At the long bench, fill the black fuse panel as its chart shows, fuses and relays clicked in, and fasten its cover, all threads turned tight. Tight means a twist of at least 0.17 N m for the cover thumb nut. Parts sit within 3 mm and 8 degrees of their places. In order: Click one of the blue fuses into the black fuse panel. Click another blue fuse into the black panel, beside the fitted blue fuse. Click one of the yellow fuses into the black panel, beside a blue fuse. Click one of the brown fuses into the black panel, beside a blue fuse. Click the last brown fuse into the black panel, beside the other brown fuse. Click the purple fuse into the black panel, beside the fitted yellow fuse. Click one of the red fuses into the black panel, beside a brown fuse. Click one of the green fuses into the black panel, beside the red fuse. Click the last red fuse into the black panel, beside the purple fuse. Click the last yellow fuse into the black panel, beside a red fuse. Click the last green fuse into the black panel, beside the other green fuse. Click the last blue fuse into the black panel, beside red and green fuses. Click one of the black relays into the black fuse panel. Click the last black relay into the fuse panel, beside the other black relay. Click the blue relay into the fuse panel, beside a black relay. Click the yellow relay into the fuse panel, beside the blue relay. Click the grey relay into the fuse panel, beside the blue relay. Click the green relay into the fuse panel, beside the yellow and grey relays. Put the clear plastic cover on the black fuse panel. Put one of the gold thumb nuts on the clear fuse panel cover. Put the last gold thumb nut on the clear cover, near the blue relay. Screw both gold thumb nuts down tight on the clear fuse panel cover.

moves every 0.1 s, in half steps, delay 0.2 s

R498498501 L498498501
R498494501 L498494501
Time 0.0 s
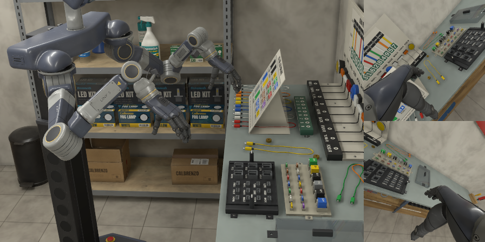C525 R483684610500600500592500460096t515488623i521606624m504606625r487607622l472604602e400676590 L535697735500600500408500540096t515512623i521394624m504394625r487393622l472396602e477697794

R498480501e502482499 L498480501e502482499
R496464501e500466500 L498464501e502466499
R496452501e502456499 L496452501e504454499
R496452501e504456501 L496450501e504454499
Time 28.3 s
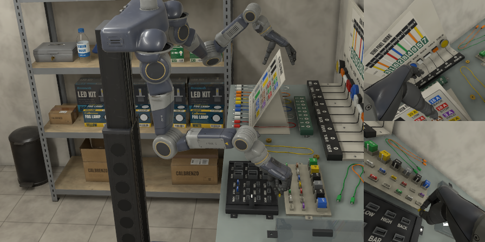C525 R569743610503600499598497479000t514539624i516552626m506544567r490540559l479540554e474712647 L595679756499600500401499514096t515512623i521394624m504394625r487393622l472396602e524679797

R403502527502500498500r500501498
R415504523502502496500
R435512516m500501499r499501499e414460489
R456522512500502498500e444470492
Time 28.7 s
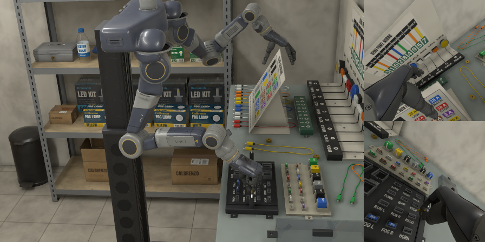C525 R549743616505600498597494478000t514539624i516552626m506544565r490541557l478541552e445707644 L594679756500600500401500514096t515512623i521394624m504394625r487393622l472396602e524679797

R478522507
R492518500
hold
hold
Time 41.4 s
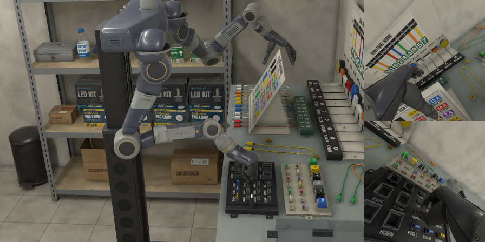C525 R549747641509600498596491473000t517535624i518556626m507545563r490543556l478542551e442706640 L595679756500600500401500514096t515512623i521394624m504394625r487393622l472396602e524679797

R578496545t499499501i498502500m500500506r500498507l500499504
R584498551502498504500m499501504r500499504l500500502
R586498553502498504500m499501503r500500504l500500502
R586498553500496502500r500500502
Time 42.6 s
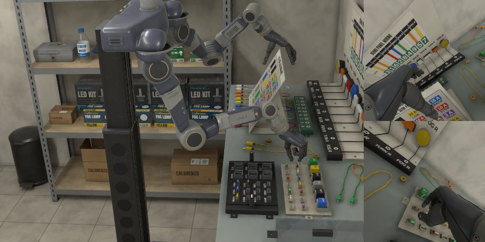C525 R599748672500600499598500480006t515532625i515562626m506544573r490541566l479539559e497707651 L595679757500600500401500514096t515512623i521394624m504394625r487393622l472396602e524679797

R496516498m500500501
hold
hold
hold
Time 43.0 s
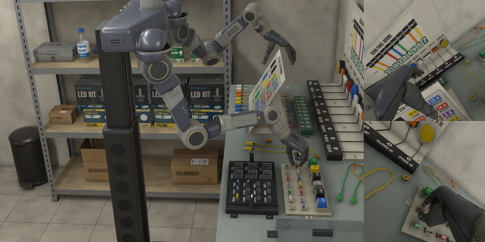C525 R600753672500600500598500480005t515532625i515562626m506543574r490540566l479539559e499706652 L595679756500600500401500514096t515512623i521394624m504394625r487393622l472396602e524679797

Rt500506500i501495500
R500500498
Rt500506500i501494500
Rt499506500i500494500
Rt499505500i500495500
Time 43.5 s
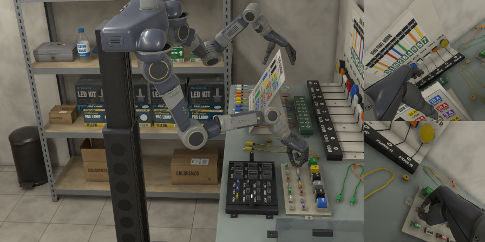C525 R600753672500600500598500480002t515535625i516560626m506544574r490540566l479539559e499706652 L595679757499600500401500514096t515512623i521394624m504394625r487393622l472396602e524679797

Rt500504498i500496498
Rt501513495i502487495m500500498r500500498l500500499
Rt503521490i504480490m500500497r500500497l500500497
Rt503523490i504478490
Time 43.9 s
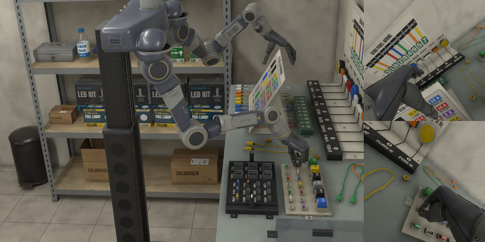C525 R600753672500600500598500480000t515539625i516555626m506544574r490540566l479539559e499706652 L595679757500600500401500514096t515512623i521394624m504394625r487393622l472396602e524679797

Rt503523490i504477489m500500497r500500497
Rm500500497r500500497l501501498
Rm500500497l501501498
Rm500500497r500500497l501501498
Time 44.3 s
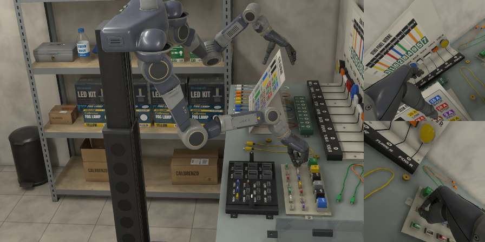C525 R600754672500600500598500480000t515540624i517554625m506544571r490540563l478540556e499706652 L595679756499600500401500514096t515512623i521394624m504394625r487393622l472396602e524679797

hold
R498494498m500500497r500501497l500500498
R498486498
R498474498m500500497r500501497l500500498
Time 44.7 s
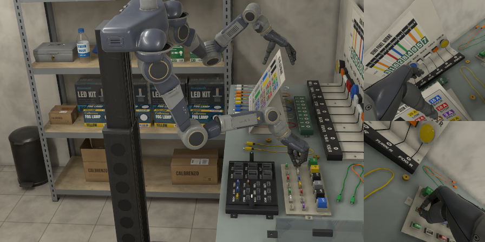C525 R600754672500600499598500480000t515540624i518554625m506544568r490540560l479541554e499706652 L595679756500600500401500514096t515512623i521394624m504394625r487393622l472396602e524679797

R496458498
R482456487500500498500
R457464467500502496500t504522491m500501498r500501499l500501499
R434478448
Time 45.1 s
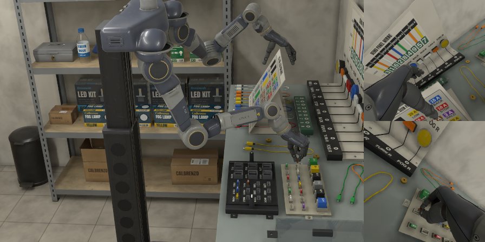C525 R600747672501600500598499480000t515541624i518554626m506544564r490541557l479541552e499706652 L595679757499600500401500514096t515512623i521394624m504394625r487393622l472396602e524679797

R422490437500502498500
R418498433r499502499
R416500431500500498500
R416500433500500498500
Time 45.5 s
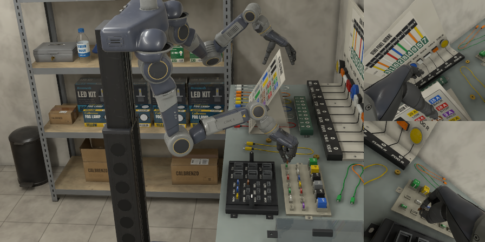C525 R588743662503600499598497479000t515541624i518554626m506545563r490542556l478542551e486710648 L595679756499600500401500514096t515512623i521394624m504394625r487393622l472396602e524679797

R416500433500502498500
R416500433498502498500t506522490
R416500433498502498500
R420502437500502498500
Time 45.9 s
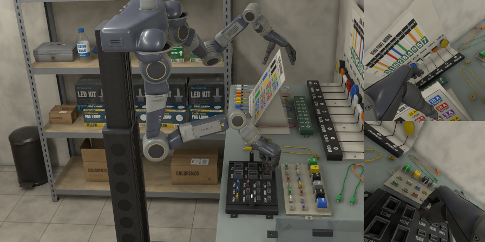C525 R568743646505600499597495478000t515541624i518554626m506545563r490543556l478542551e466712644 L595679756499600500401500514096t515512623i521394624m504394625r487393622l472396602e524679797

R428502440500502498500
R440506452
R459518467500500498500
R475524481
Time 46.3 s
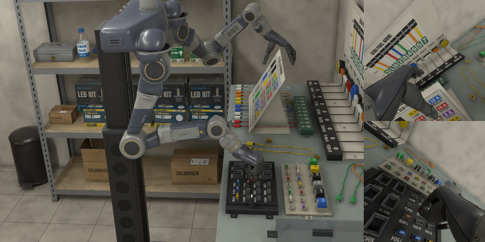C525 R551743633507600498597493477000t516541624i518554626m506545563r489543556l478542551e447708644 L595679756500600500401500514096t515512623i521394624m504394625r487393622l472396602e524679797

R488520492
R496512498
hold
hold
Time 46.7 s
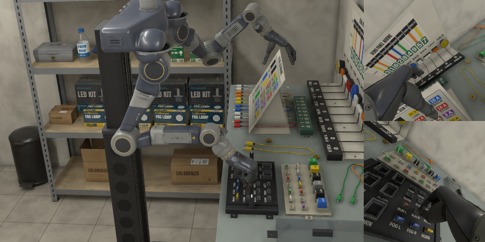C525 R547747629508600499597492477000t516541624i518554626m506545563r489543556l478542551e440706644 L595679756499600500401500514096t515512623i521394624m504394625r487393622l472396602e524679797

hold
R498500500500504500500
R498502500
R496504500500502500500
R496508498
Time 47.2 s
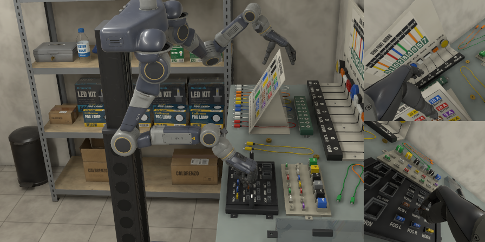C525 R547748629507600498597492476000t516541624i518554626m506545563r489543556l478542551e440706645 L595679756500600500401500514096t515512623i521394624m504394625r487393622l472396602e524679797

R496512498
R496514498
R494516500
R494518500
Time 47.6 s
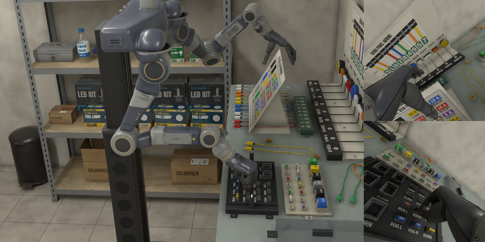C525 R547749629508600498597492475000t516541624i518554626m506545563r489543556l478542551e440705645 L595679756500600500401500514096t515512623i521394624m504394625r487393622l472396602e524679797

R494516498t506521491
hold
hold
R496508498
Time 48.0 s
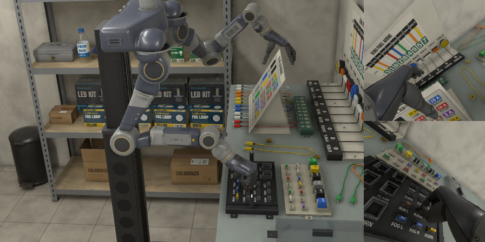C525 R547750630509600498596491475000t516541624i518554626m506545563r489543556l478542551e440705645 L595679757500600500401500514096t515512623i521394624m504394625r487393622l472396602e524679797

R496502498
R496494498
R498490500
R498488500
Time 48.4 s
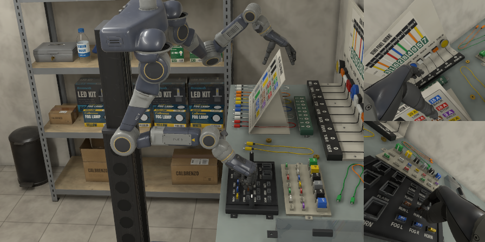C525 R547750629508600498597492475000t516541624i518554626m506545563r489543556l478542551e440705645 L595679756499600500401499514096t515512623i521394624m504394625r487393622l472396602e524679797

R498488500
R498492500
hold
hold
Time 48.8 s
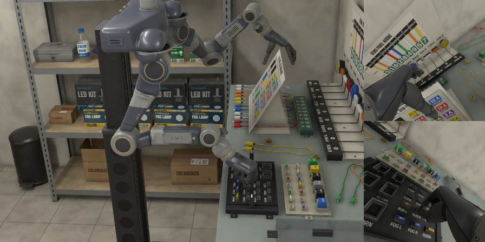C525 R547748629507600498597493475000t517540624i518554626m506545563r489543556l478542551e440705645 L595679756500600500401500514096t515512623i521394624m504394625r487393622l472396602e524679797

R498500498
hold
R498502498500496500500
R498502496500494500500
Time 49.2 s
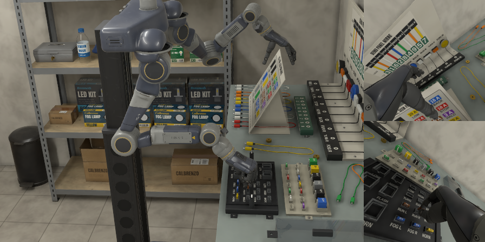C525 R547748630507600498597492475000t517540624i518554626m506545563r489543556l478542551e440706645 L595679756499600500401500514096t515512623i521394624m504394625r487393622l472396602e524679797

R498506498500494498500
R498508498
R496512498500500500500
R496514498
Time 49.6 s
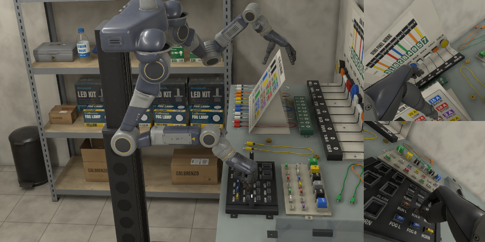C525 R547748629508600498597492479000t517540624i518554626m506545563r489543556l478542551e440705644 L595679756500600500401500514096t515512623i521394624m504394625r487393622l472396602e524679797

R494516500
R492520500
R494518498
hold
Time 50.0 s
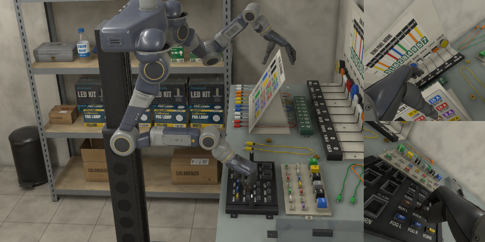C525 R547750629509600498597491479000t517541624i518554626m506545563r489543556l478542551e440705644 L595679757500600500401500514096t515512623i521394624m504394625r487393622l472396602e524679797

hold
hold
R496506498t503511496i501488495
R498502498500500500500t500499500i500499500
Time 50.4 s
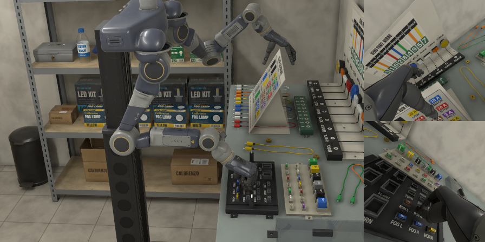C525 R547751629509600498597491479000t517541624i518554626m506545563r489543556l478542551e440705644 L595679756500600500401500514096t515512623i521394624m504394625r487393622l472396602e524679797

R498498498t500498500i500501500
R498490498t500498500i500503500
R500480496t500497500i500504500
R506472494500500500500t500495500i499505500m500499503r500499502l500499501
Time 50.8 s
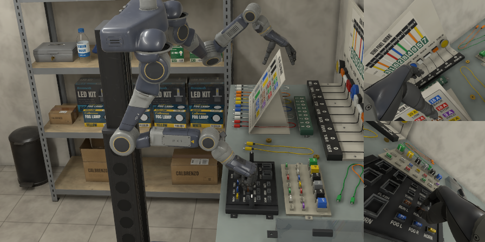C525 R547750629509600498597491479000t517538624i518556626m506545563r489543556l478542551e439705644 L595679756499600500401499514096t515512623i521394624m504394625r487393622l472396602e524679797

R525476485500500502500t499495500i498504500m500499507r501496503l501497503
R547484474500500504500m500498508r500499505l501498505
R569492462502498504500m500500504r500499504
R582496455502498504500m500500502r500500507l500500503
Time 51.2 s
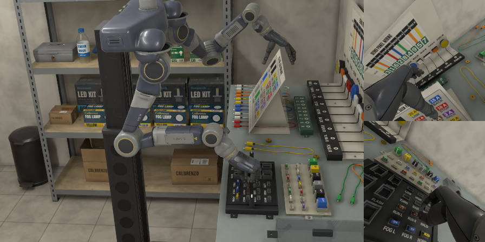C525 R551746627508600498597492479004t516533624i517561626m506544567r490541558l478540553e443707645 L594679756500600500401500514096t515512623i521394624m504394625r487393622l472396602e524679797

R590498451t499500500m500500502r500499505l500501503
R590498449500500502500i499500500m500500502
R590498449500500504500m500500502r500500502l500500502
R588500449500500504500m500500502
